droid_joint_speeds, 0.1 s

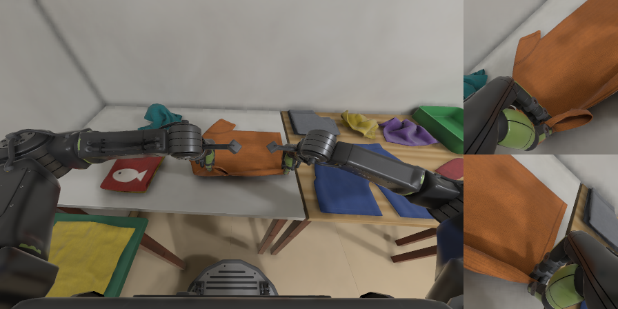R joints 61 53 -69 121 -135 84 -112, 458 -197 817, -10 0 -100, 99 -7 -10, 0, tips 16 32 124, 21 46 124, 5 45 125, -12 47 121, -27 49 109. L joints 82 36 -86 124 51 -89 84, 434 74 864, -5 0 -100, -100 6 5, 0, tips 15 -37 125, 22 -51 126, 5 -49 125, -12 -47 122, -27 -49 110. Torso joints 330. Base. Camera 101 0 1296, 66 0 -75, 0 -100 0

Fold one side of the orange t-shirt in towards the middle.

[0.07, -0.08, 0.03, -0.20, 0.23, 0.06, -0.15, 1.00, 0.000, 0.000, 0.000, 0.000, 0.000, 0.000, 0.000, 0.000, 0.000, 0.000, 0.000, 0.000, 0.000, 0.000, 0.000, 0.07, -0.07, 0.12, -0.41, 0.31, 0.10, -0.34, 1.00, 0.000, 0.000, 0.000, 0.000, 0.000, 0.000, 0.000, 0.000, 0.000, 0.000, 0.000, 0.000, 0.000, 0.000, 0.000, 0.000, 0.000, 0.000, 0.00]
